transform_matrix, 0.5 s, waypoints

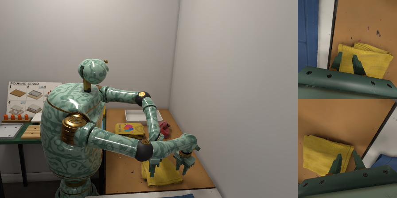R 604 -81 76, -3 18 -98, 70 -70 -15, 35. L 440 -102 71, -3 1 -100, -14 99 1, 32. Base. Camera 354 -1166 878, 4 94 -34, 100 -2 7
right matrix: 0.718 0.696 -0.034 0.604 0.689 -0.702 0.179 -0.081 0.101 -0.152 -0.983 0.076; gripper: 0.035
left matrix: -0.990 -0.141 -0.031 0.440 -0.141 0.990 0.008 -0.102 0.030 0.012 -0.999 0.071; gripper: 0.032
base: 0.000 0.000 0.000

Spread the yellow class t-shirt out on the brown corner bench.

right matrix: 0.971 0.236 -0.043 0.596 0.240 -0.949 0.204 -0.092 0.007 -0.208 -0.978 0.064
left matrix: -0.978 -0.203 -0.043 0.455 -0.205 0.978 0.046 -0.131 0.033 0.054 -0.998 0.062
